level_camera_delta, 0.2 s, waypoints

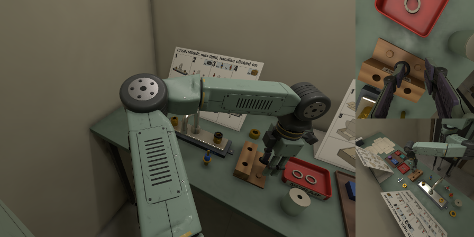R 292 459 321, 0 100 0, -5 0 -100, 39. Base. Head 31 40. Camera 523, 0 64 77, 100 0 0

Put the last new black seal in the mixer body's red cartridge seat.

R502496508500480500500 B500500500
